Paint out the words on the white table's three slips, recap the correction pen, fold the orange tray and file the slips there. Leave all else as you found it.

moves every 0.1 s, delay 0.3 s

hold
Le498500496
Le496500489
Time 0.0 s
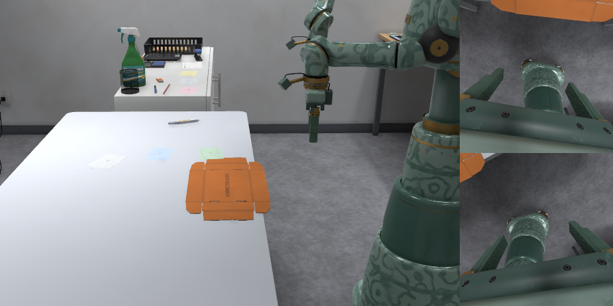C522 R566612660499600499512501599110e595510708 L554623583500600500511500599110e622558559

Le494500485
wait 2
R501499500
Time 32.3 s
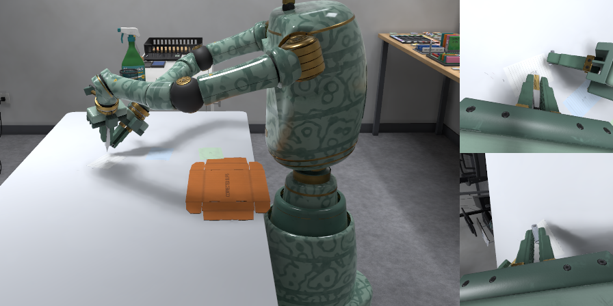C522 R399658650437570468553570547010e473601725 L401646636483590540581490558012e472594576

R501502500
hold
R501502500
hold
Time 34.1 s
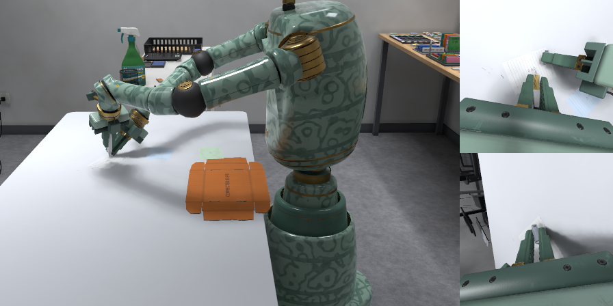C522 R399662647436570467553571547010e473603723 L402650634483590540581490558012e473596574

L499502502
L499502501
L499502501
L499502502
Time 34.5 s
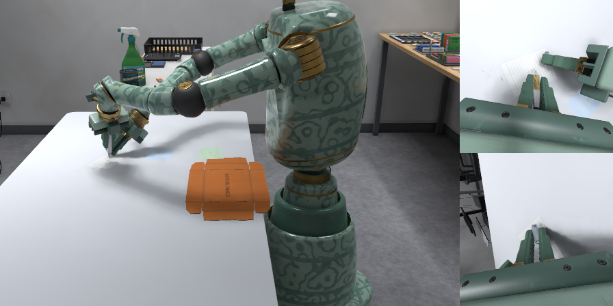C522 R399662647436570467553571547010e473603723 L402651635483590540581490558012e473596575

L499502502
L499502502
L499502502
L499502502
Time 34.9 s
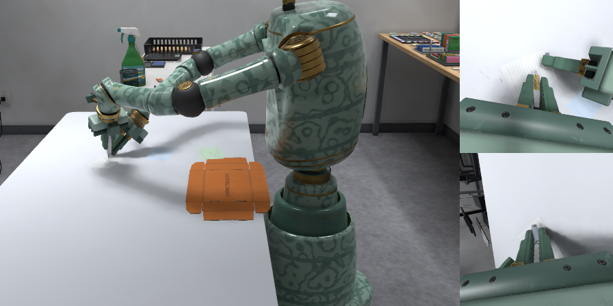C522 R399662647436570467553571547010e473603723 L401652636483590540581490558012e473597577

L499503502
L501500499
L501500499
hold
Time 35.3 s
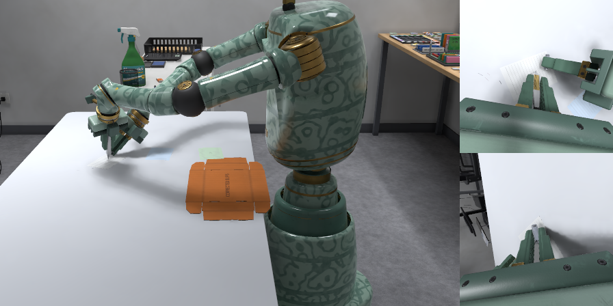C522 R399662647436569467553571547010e473603723 L401653636483590540581490558012e472597578

hold
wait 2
L499500496500499500500
L497501493
L496501492
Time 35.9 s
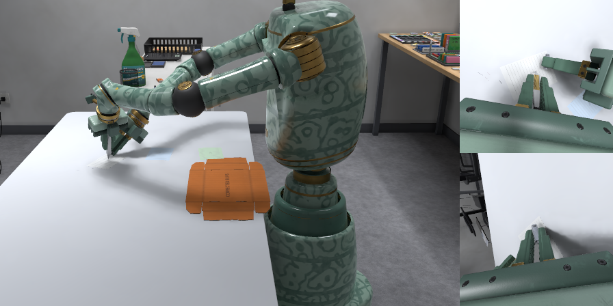C522 R399662647436570467553571547010e473603723 L401653636483590540581490558012e473597578

L497500493
L498498495
L499496497
L501497502
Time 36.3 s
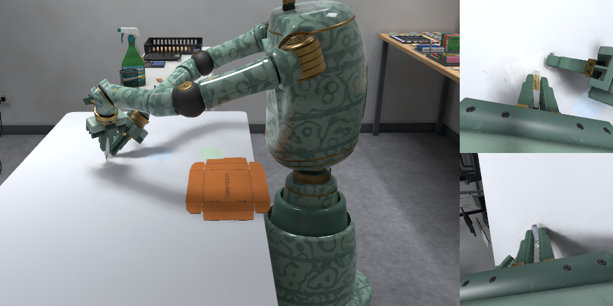C522 R399662647436570467553571547010e473603723 L400653633483590540581490558012e473597577

L504499508
L506500511
L505500510
L503501504
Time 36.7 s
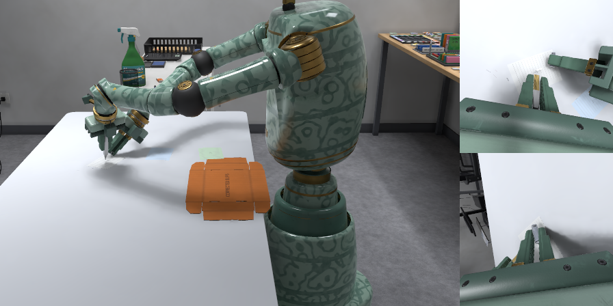C522 R399662647436570467553571547010e473603723 L400652633482590540581490558012e473597576

L500503499
L498502495
L497500493
L497500492
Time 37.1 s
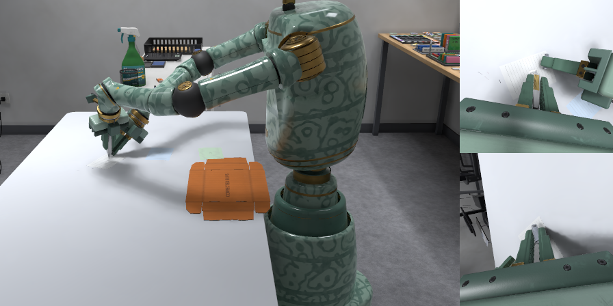C522 R399662647436570467553571547010e473603723 L401653636483590540581490558012e473597577

L497500492
L497500492
L497500492
L498498494
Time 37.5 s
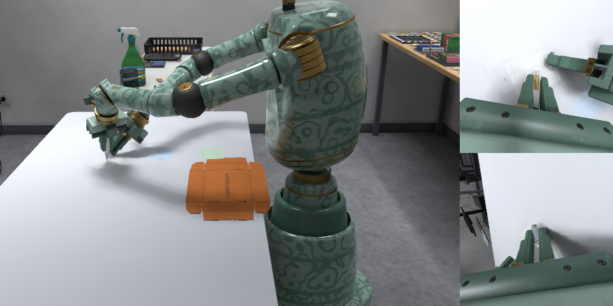C522 R399662647436570467553571547010e473603723 L400653633483590540581490558012e473597576

L499496497
L502497504
L505499511
L507500515
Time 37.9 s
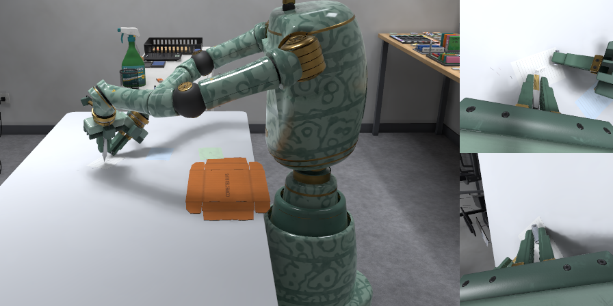C522 R399662647436570467553571547010e473603723 L399652630483590540581490558012e473597576

L507500514
L504502507
L501503500
L498502495
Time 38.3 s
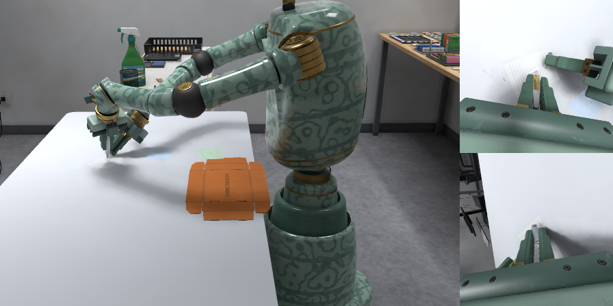C522 R399662647436570467553571547010e473603723 L401652635482590539581490558012e473597576

L497500493
L497500492
L497500492
L497500492
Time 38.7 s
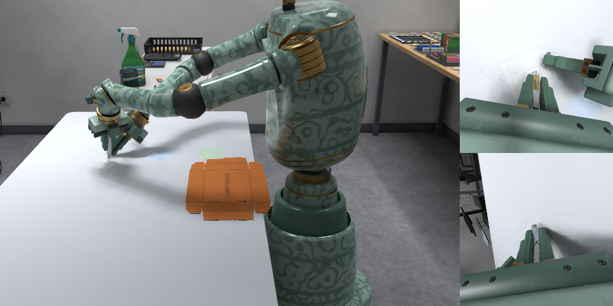C522 R399662647436570467553571547010e473603723 L401653634483590540581490558012e473598576

L497500492
L497498493
L499496497
L502496505
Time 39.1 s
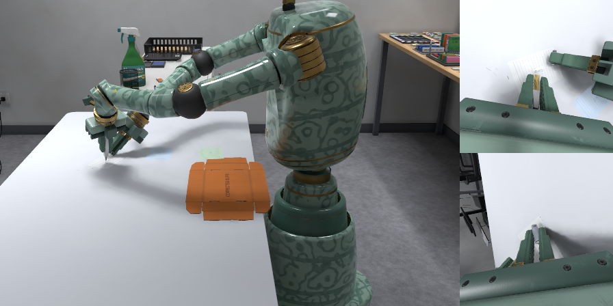C522 R399662647436570467553571547010e473603723 L400653631483590540581490558012e473597575

L506499512
L507500515
L507500514
L504502507
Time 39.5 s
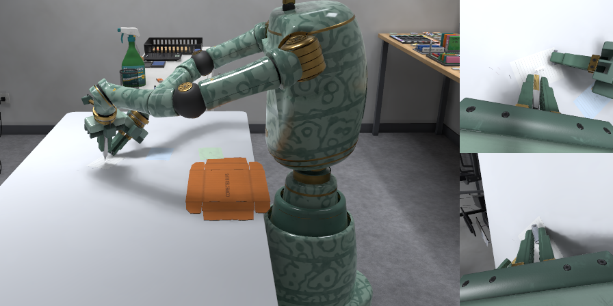C522 R399662647436570467553571547010e473603723 L400652632482590540581490558012e473597575

L501503500
L498502495
L497501492
L497500491
